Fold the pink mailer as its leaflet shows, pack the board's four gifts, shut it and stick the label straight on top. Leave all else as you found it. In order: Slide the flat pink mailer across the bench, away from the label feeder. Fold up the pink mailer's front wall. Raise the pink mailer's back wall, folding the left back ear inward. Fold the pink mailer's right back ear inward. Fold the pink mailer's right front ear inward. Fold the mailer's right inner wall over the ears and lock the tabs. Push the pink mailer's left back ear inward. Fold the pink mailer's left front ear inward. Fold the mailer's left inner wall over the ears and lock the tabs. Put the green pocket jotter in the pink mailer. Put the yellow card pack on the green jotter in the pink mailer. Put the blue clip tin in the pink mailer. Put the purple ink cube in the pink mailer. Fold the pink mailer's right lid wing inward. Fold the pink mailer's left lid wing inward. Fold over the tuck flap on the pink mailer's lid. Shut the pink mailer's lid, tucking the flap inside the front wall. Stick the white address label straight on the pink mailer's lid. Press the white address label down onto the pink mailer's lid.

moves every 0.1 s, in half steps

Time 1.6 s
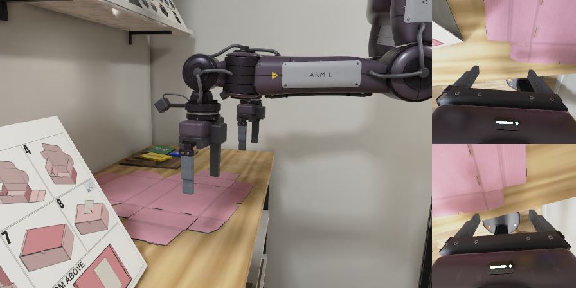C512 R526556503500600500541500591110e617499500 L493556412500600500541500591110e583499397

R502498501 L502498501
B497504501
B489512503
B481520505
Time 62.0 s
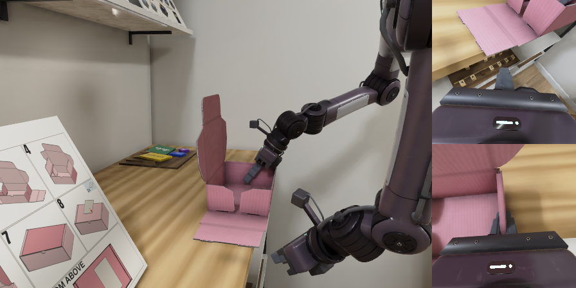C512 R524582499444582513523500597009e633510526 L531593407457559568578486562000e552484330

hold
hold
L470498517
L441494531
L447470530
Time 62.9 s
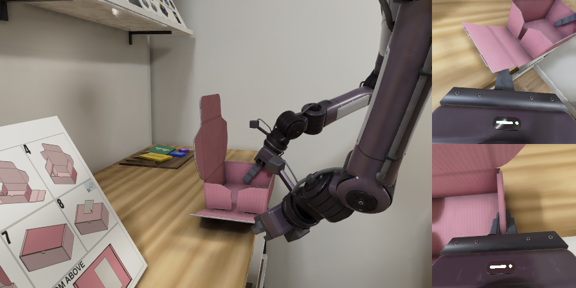C512 R524582499445582514526501597009e633510525 L521578414457560568578486561000e548473327

L492430535500500491514
L494452527504488489506
L497478517507476488508
L500492509509470489500
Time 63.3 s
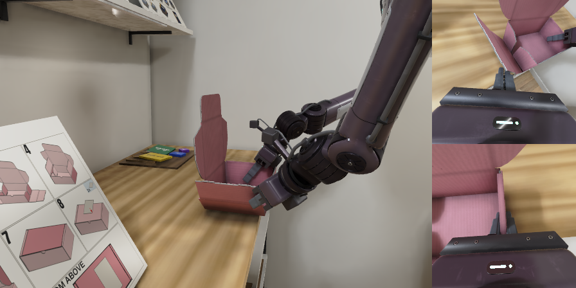C512 R524582499445582514525500597009e633510526 L520568418456562565571479568009e548467324

L501494510510470487500
L501494510508468486500
L500494509507468488509
L500494509509470489500
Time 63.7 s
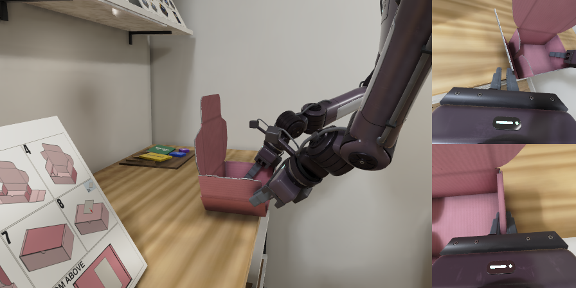C512 R524582499445582514524500597009e633510526 L521566419448563558550468580011e549471325

L499492511509470489503
L500494509507470488500
L500494509507470488503e496520511
L500494509507470488500
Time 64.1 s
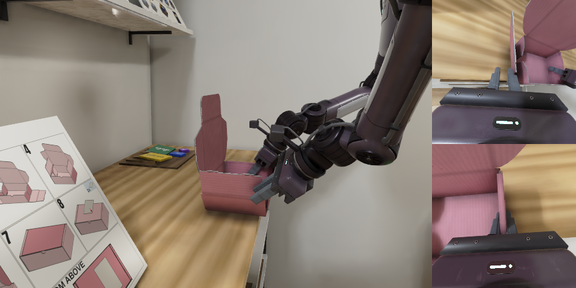C512 R524582499445582514524500597009e633510526 L521565421441565549527459587016e549475327

L500494509507470488503
L498494508507468488500
L496492511510472487508
L496494519513484484500
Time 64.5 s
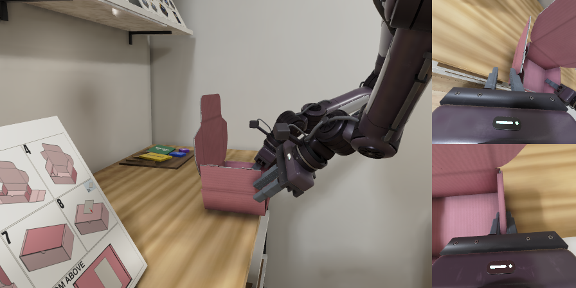C512 R524582499444582514525501597009e634511526 L522563422438568539503452588027e549480329

L497494526519496483508
L500494530521502482500
R504534497 L500494530521502482508
L499492531522502480500
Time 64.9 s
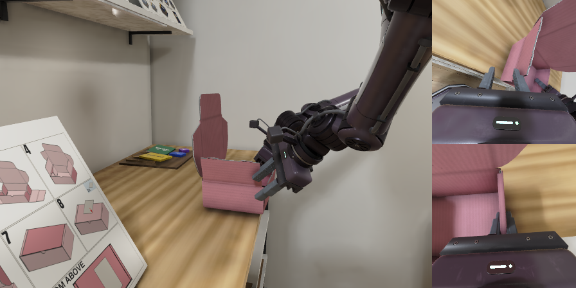C512 R524582499444582514526502597009e634511525 L522562427446569548495440580042e548476328

L501496531520506481512
L502500533513514484500
L500502537506522490513
L497504537505526491500
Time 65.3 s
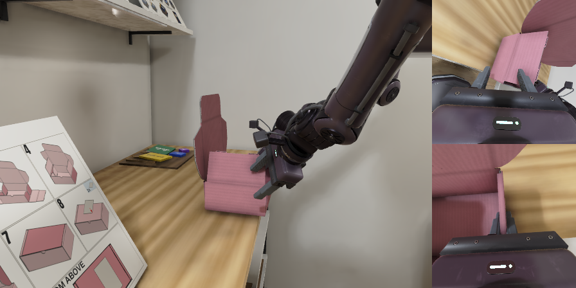C512 R524582499445582514525500597009e633511526 L523562434459569560495433574066e546474328

L496506539502526492500
L494508536494524494500
L491512532485522498500
L488514530479520500500
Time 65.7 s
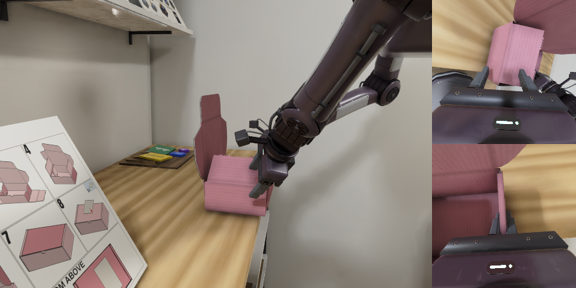C512 R524582499445582514524500597009e633511526 L522564441473573563507436577067e542475331

L487516527477518501493
L490518522473514503500e466518540
L491520516467512507486
L490520513463510509500
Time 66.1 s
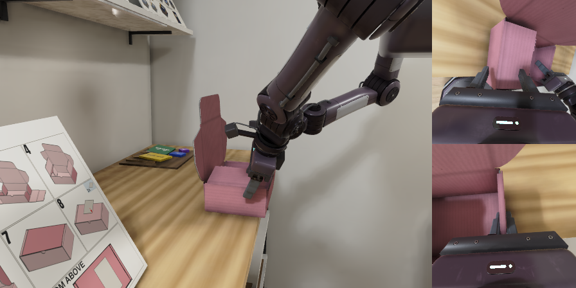C512 R524582499445582514525500597009e633511526 L520567445478583551517452586060e536479339

L492520509466508508500
L493514505478504506500
hold
L498504499497500501500
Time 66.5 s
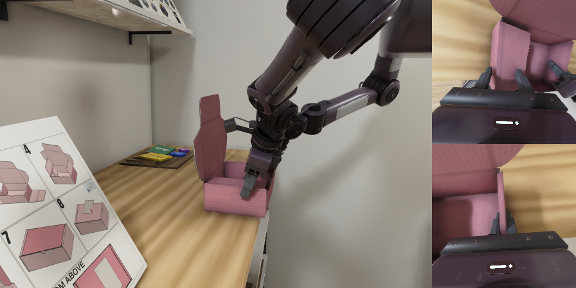C512 R524582499445582514525500597009e633511526 L519569446476590538523467592053e532482346

hold
L499502502
hold
L499504502497500501495
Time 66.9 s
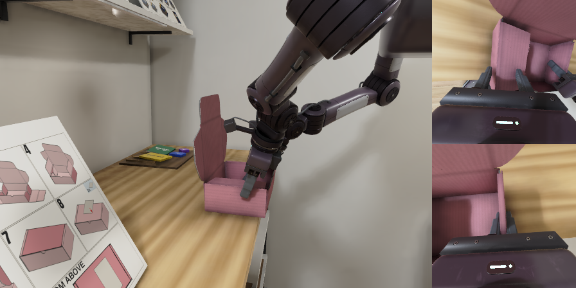C512 R524582499445582514525500597009e633511526 L519569446476590537523468592053e532482346

L494512503487500502500
L488520505477500503494
L484522507474500506500
L484526505473498508500
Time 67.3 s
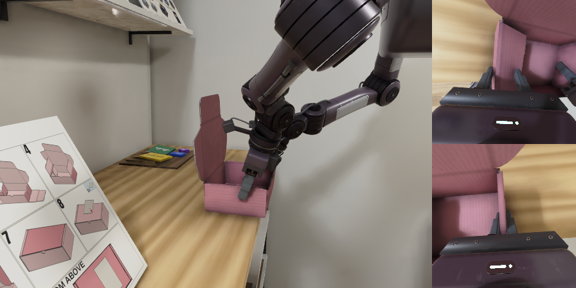C512 R524582499445582514525500597009e633511526 L517573447474593526524481595047e530486354

L480536498472498509494
L481540494473500512500
L486526492482500508494
L493506492
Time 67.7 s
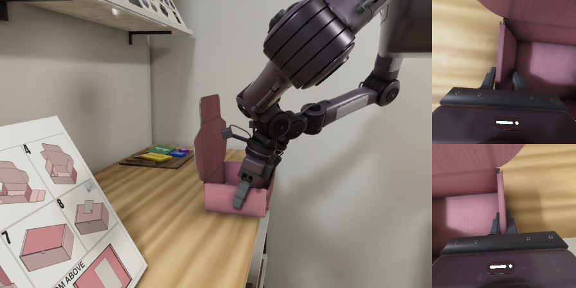C512 R524582499445582514524500597009e633511526 L514579446468594509524499597035e529492364

L496498491499500502494
L496496491
L498494495500500500494e496492500
L497492496
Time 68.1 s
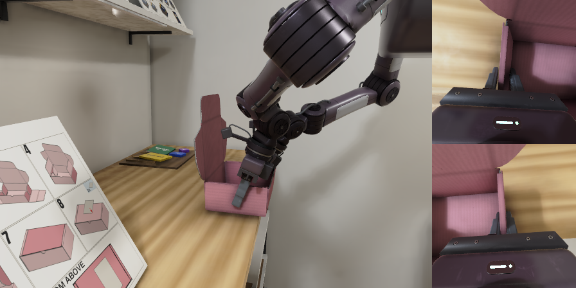C512 R524582499444582513524501597009e633511526 L513578445467594509524499597025e528491364

L496494495497500501494
L497494494
L497494494500498500494
L497492494
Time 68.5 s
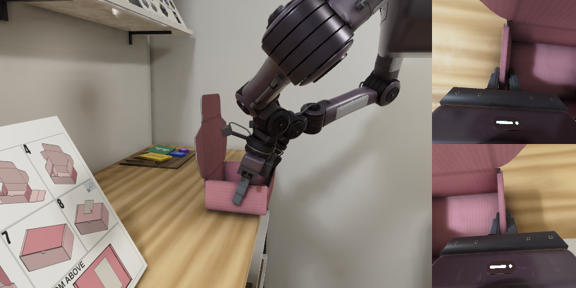C512 R524582499444582512524502597009e634511526 L513577445467594509524499597017e528490363

L497494496499500502494
hold
R506534501505500503500 L497498496499500502495
hold
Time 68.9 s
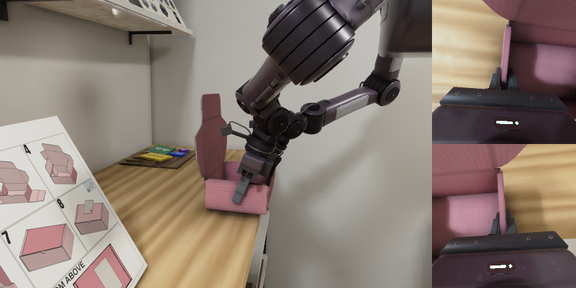C512 R524582499444582512524502597009e634511526 L513577444467594509524499597012e528490363

L498498499500500500496
hold
L499500502501500503500
L496506503505500516500
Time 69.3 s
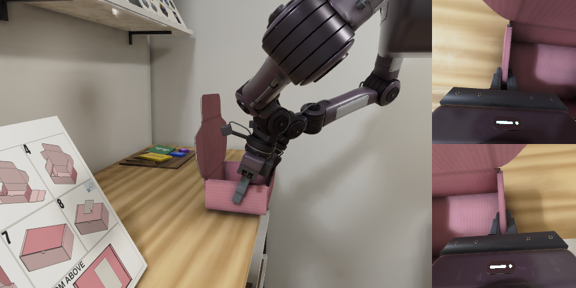C512 R524582499444582513524501597009e634511526 L513577444466594508524500597010e528490363

L493512505508500530500
R506534501 L493516505510500535496
L494516506509500533508
L496524503506498522500
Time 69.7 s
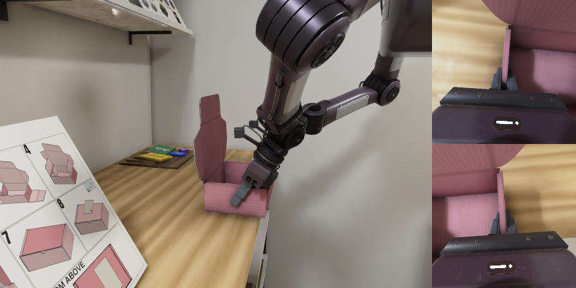C512 R523582499445582514524500597009e633511525 L511578444446583513524500597009e525486363

L499532502
L499534502
L499528502
L497532501e495504525
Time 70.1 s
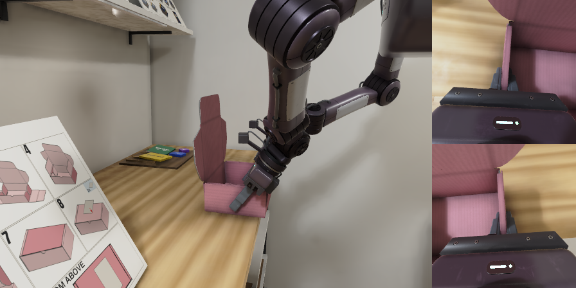C512 R523582499445582514525500597009e633511525 L511581444444581514524500597010e524485365

L496538503
hold
hold
hold
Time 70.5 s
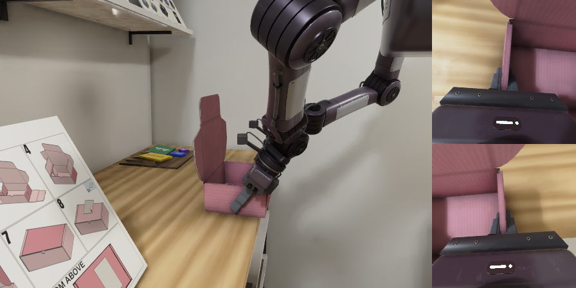C512 R523582499445582514525500597009e633511525 L511582444445582514524499597010e524485366

hold
R502520501 L498518503501500507490
R496508500 L497506501
R481504496 L480504498501498507500
R466504495501496503500 L462504495
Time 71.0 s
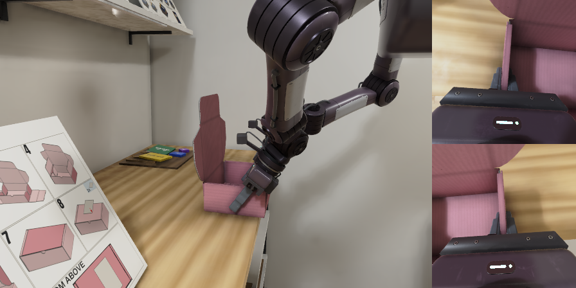C512 R522582499444582514524500597009e632511525 L510582444445582513523500597010e524485365

R464506491501496503500 L449504490502496505500
R465506489 L448506487
R466506490 L462506490
R471506491499494502523 L481506494500494504523
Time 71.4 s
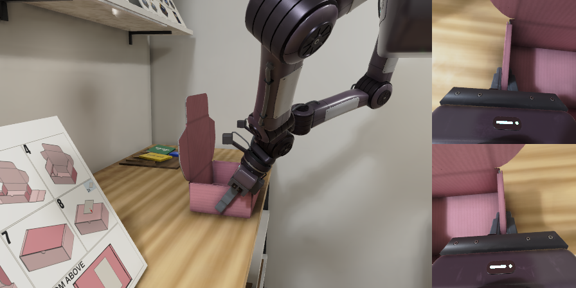C512 R513581498444581513523500597009e625513522 L502581443444582514523499597009e523483363

R483506493 L495506497
hold
hold
R503508499502500501500
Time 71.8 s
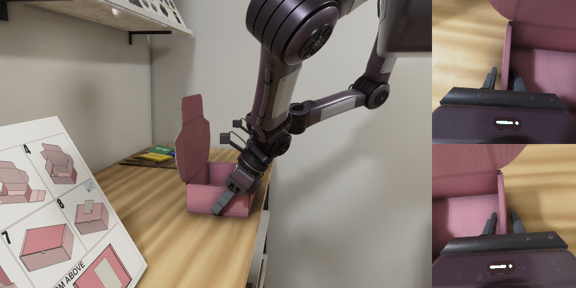C512 R511581497443581512521501598032e624513521 L500581442443582512521500598032e523483363

hold
hold
hold
R504504497 L504500500
R508470498496504503500 L505464498508502502500e492476482
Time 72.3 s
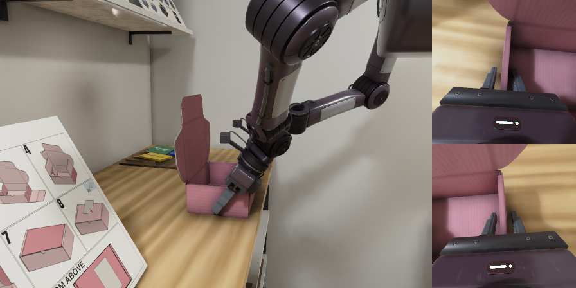C512 R511580497443581512521501598032e624513521 L501580442443581513521499598032e523483363

R516432495493508505500 L509420496517502503500e491452454
R529414498490510506500 L520400488521500500500e498444437
R542420498489510508500e547490515 L537408475522500498500
R562442505489512508500e560482520 L550424459521502500500
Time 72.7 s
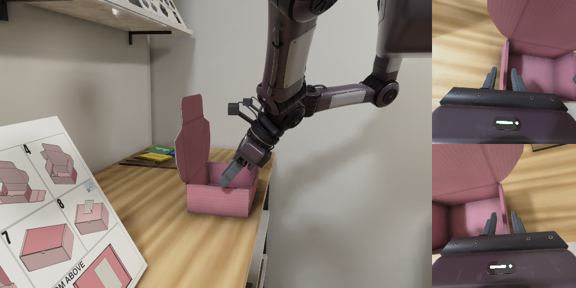C512 R517563497440579510528510595032e633511524 L506560438444579526521484596032e523472350

R579464510488512505500e575474521 L559442453519502499500
R589476513489510503500 L539468467512500500500
R591476514490510506500 L516490488
R588478515490510506500
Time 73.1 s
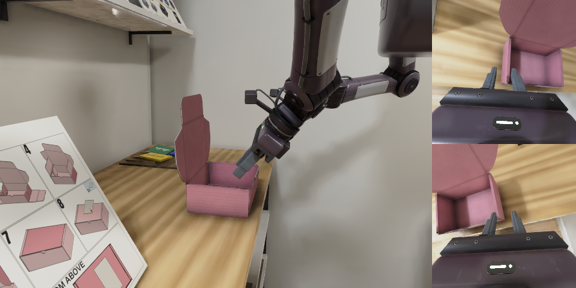C512 R537557499438578508535519592032e651504530 L512554432444577531522477595032e527464341

R582480514491510504500
R552486506494506503500
hold
hold
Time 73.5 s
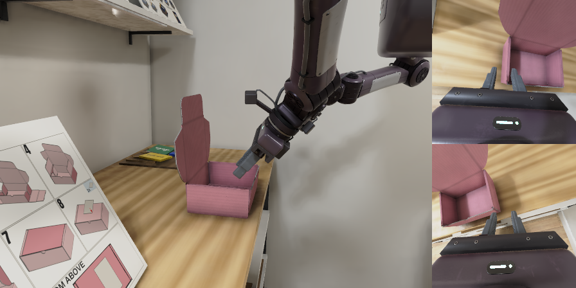C512 R546554501436577507538523590032e661495534 L512555432444577531522478595032e527464341

R500502500
hold
hold
R505500498
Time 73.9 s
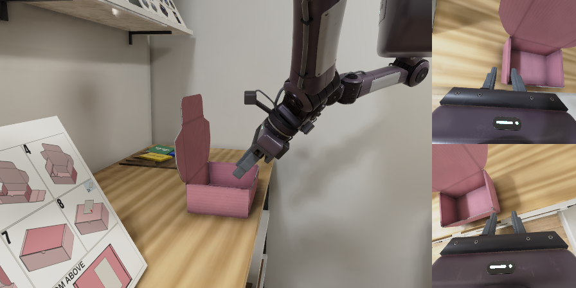C512 R545555501437577507538523590032e661495534 L512555432444577531522478595032e527464341

R508500498 L506498497
R507500499
hold
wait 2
R502498501498504499500
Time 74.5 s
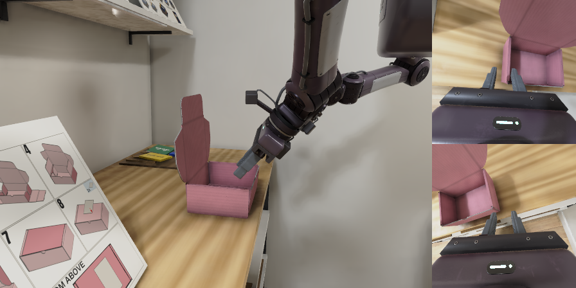C512 R546555501437577507538523590032e661494535 L513555432444577531522478595032e527464341

R503496504495512497500
R502496508490522494500
R506496517485534489500e508530457
R516494529480548487500
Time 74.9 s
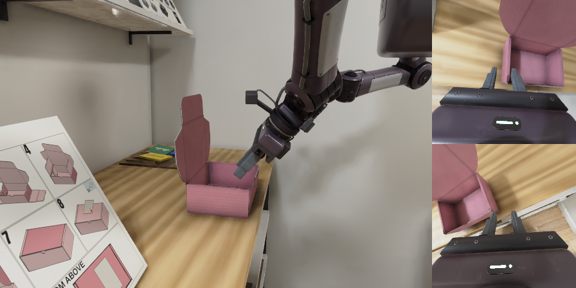C512 R547554503442581511553527580032e662498530 L513555432444577531522478595032e527464341

R529496539478558483500
R544500548478566478500e515536417
R565504555480574475500e511530415
R585506557482576474500e513524411
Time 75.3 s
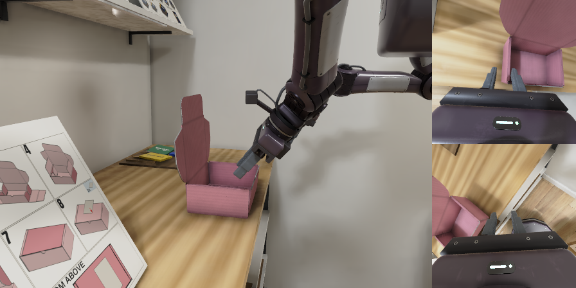C512 R556554513463591521588526540032e666505512 L513555432444577531522477595032e527464341

R599510553485576473500e511516410
R605510545491572472500e508510420
R605508534494562474500e504506431
R591504526497550477500e502502446
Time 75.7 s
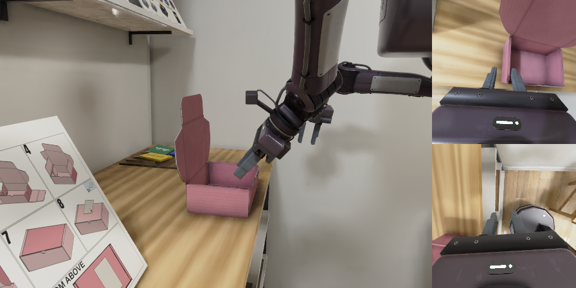C512 R578556523495597524599509487032e669507493 L513555432444577531522477595032e527464341

R567502515498534483500e500500463
R538500505500518488500e498500483
R515500502500508496500
hold
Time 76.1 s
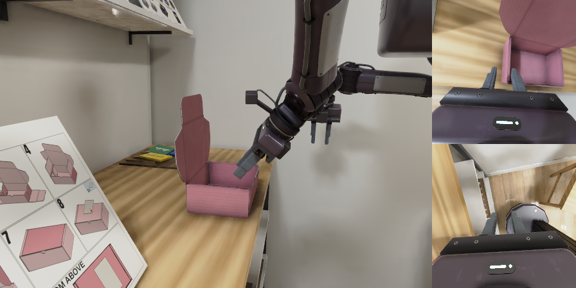C512 R587556525507597523595500470032e669507487 L513555432444577531522477595032e527464341

hold
hold
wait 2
R500498500
hold
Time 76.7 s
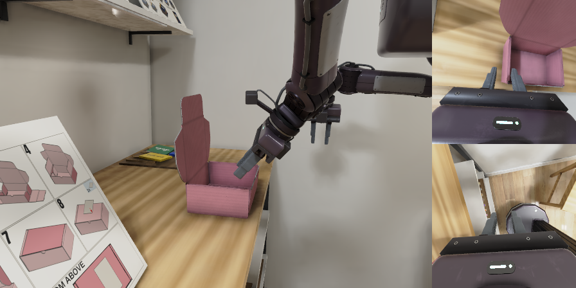C512 R587556525507597523595500470032e669507487 L513555432444577531522477595032e527464341

hold
hold
B501498504
B502493514
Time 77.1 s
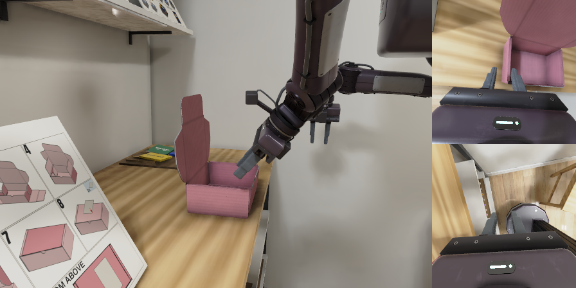C512 R586556525507597523596500471032e669507488 L513555431444577531521477595032e527464341

B504485528
B507478542
B509472553
B511467562
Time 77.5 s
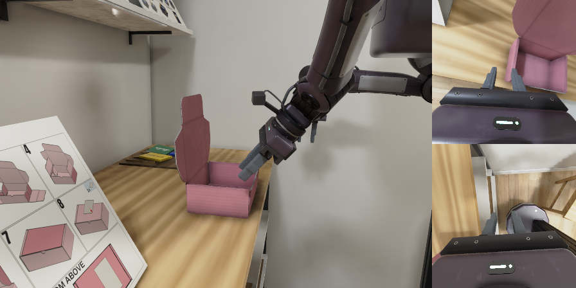C512 R575556530504597524599500484032e662507502 L515555427440577523508477597032e539464340

B512464568
B513462572
B514462573
B513464571
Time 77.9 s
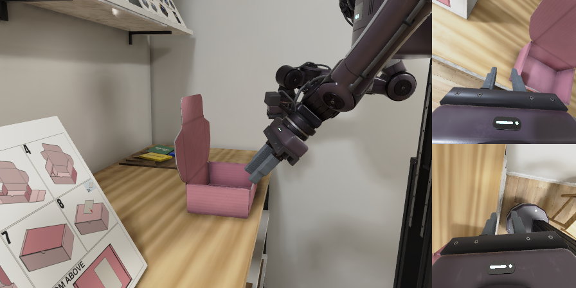C512 R554556536498597524600500506032e647507527 L518555422437577509486478596032e561464341

B512466566
B510470558
B508475548
R504498497 B506481537
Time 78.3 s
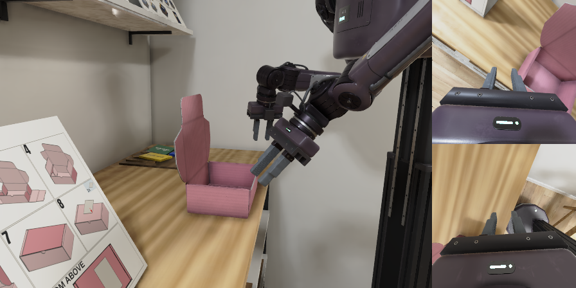C512 R539556536495597523597500523032e630507544 L522555418436577498470478593032e579464346

B504488523
B501495510
B498496509
B494491520
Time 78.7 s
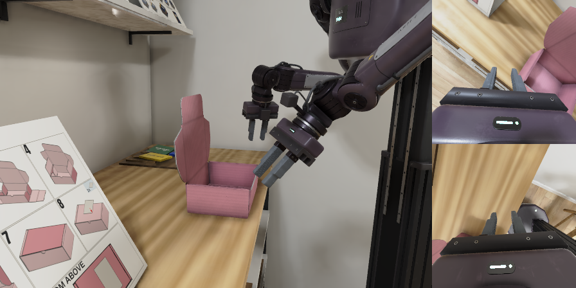C512 R535556535494597523596500527032e625507548 L524555416436577495466477591032e584464348

B490483534
B486477547
B483471558
B481467566
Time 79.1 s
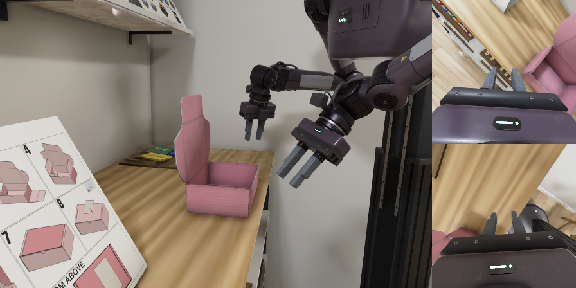C512 R532556534490597522591500541032e619507559 L538554415438577486453477585032e606464355

B480465570
B480465572
B481466570
B483468565
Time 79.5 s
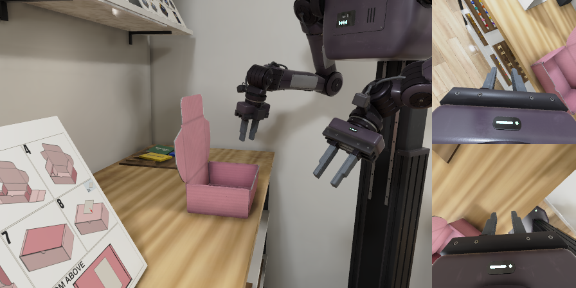C512 R526556532485597519580500560032e606507575 L558555417442577473435477573032e637464373

B484472558
B487477547
B490483535
B494490521
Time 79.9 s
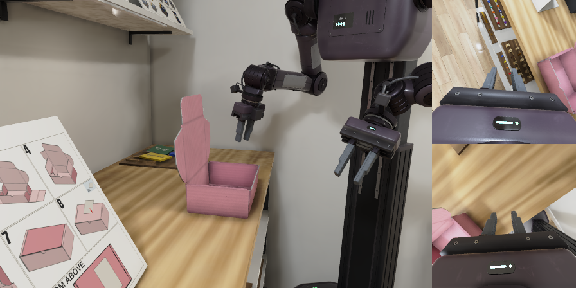C512 R522556530483597517571500570032e595507583 L570554421446577465426478564032e656464389

hold
hold
R472502521500510500540 B500500500
R439506551500520500540
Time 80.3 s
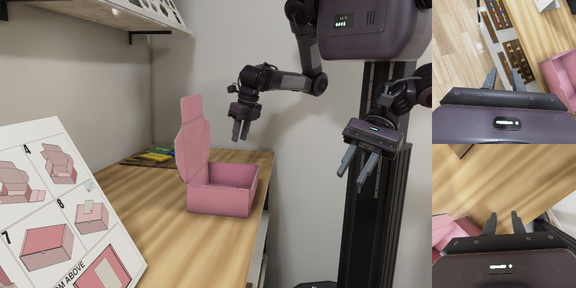C512 R518557532484597518575500567032e595508582 L570555420446577465426477563032e657464390

R425510568500526500540
R421510572500528500540
R419510571502530501540
R417508570501530503540
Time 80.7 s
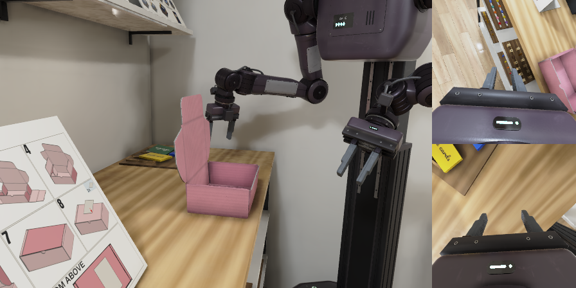C512 R501559548489597521587499549083e591514570 L570555420447577465426477563032e658464390

R415508569501528503533
R417508570500528500500
R416508572500530500500
R416508572501530503500
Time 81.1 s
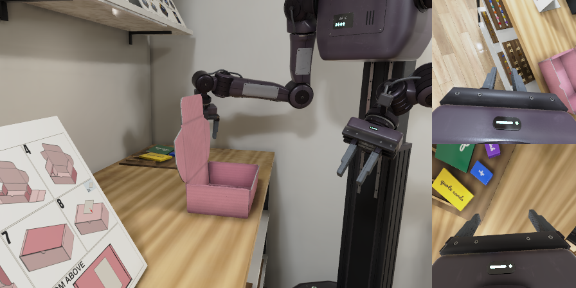C512 R482562563494597523596499529109e577518564 L570555420447577465426477563032e658464390

R416506572501528503500
R417506570501528503500
R418508569502528501500
R417508570502530501500
